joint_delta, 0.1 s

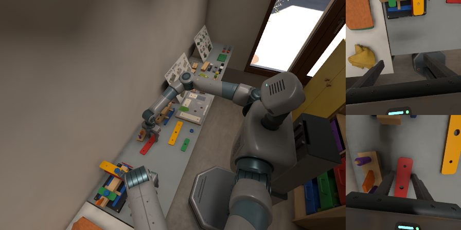R joints 86 15 -110 80 -90 68 -15, 654 -45 16, 0 0 -100, -99 17 0, 57. L joints -20 120 22 128 113 -73 45, 430 394 298, 0 0 -100, 0 -100 0, 128. Torso joints 686. Base. Camera 273 511 1052, 24 -60 -76, -93 -36 0

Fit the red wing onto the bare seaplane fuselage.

R500499500500501501500460 B500500500
